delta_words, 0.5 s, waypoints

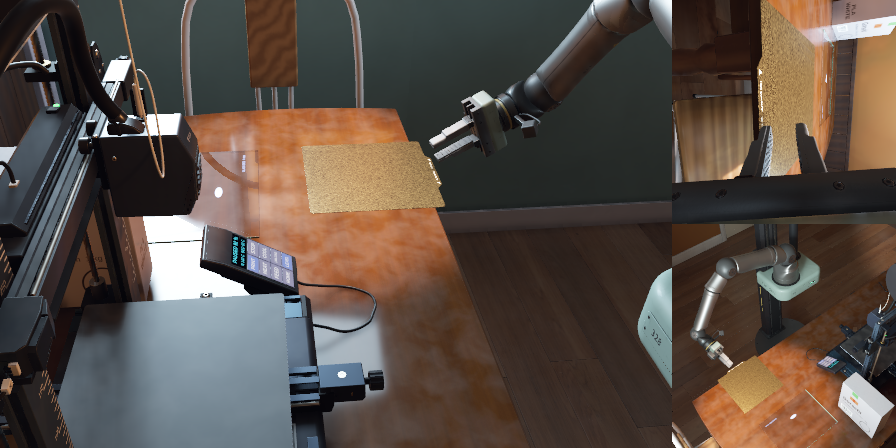R 201 611 1097, -87 41 -27, -39 -91 -12, 24. Camera 646, 1 58 81, 100 -1 0

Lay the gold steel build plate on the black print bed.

R right 18 down 31 away 17 tipnear 7 tipleft 21
